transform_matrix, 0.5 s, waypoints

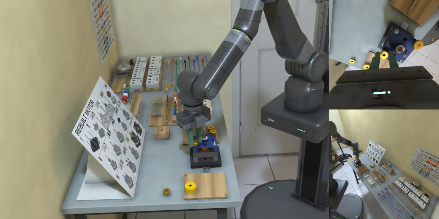R 562 -136 104, 0 0 -100, -97 24 0, 24. Base. Camera 1355 616 826, -58 -66 -47, -71 70 -9
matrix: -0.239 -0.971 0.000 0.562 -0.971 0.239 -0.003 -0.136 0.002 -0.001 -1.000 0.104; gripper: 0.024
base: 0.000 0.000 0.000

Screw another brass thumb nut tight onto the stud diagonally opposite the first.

matrix: -0.966 -0.258 -0.002 0.562 -0.258 0.966 0.001 -0.136 0.002 0.001 -1.000 0.104; gripper: 0.014
